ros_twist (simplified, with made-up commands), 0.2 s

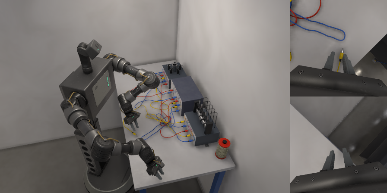R 652 -309 91, 46 -2 -89, -5 -100 0, 26. L 347 12 68, 34 -14 -93, -39 -92 0, 26. Base. Camera 869 -997 1413, -29 68 -67, 93 35 -4

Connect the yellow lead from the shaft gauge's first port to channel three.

right_twist: {linear: {x: 0.000, y: 0.000, z: 0.000}, angular: {x: 0.00, y: 0.00, z: 0.00}}
right_gripper: {position: 0.026}
left_twist: {linear: {x: -0.034, y: -0.055, z: -0.020}, angular: {x: 0.02, y: 0.07, z: -0.08}}
left_gripper: {position: 0.026}
cmd_vel: {linear: {x: 0.000, y: 0.000}, angular: {z: 0.00}}
